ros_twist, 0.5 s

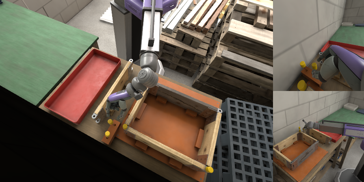R 520 -673 151, 38 -55 -74, -82 -58 1, 15, tips 15 24 122, 15 72 123, 6 36 84, -8 31 74, -18 31 66. Base. Camera 716 -732 745, -33 33 -88, 65 76 3

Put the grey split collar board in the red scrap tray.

twist: {linear: {x: -0.062, y: 0.088, z: 0.071}, angular: {x: 0.00, y: 0.00, z: 0.00}}
gripper: {position: 0.015}
thumb: {thumb_x: 0.000, thumb_y: 0.000, thumb_z: 0.000}
index: {index_x: 0.000, index_y: 0.000, index_z: 0.000}
middle: {middle_x: 0.000, middle_y: 0.002, middle_z: 0.002}
ring: {ring_x: 0.000, ring_y: 0.000, ring_z: 0.005}
little: {little_x: -0.001, little_y: 0.002, little_z: 0.009}
cmd_vel: {linear: {x: 0.000, y: 0.000}, angular: {z: 0.000}}
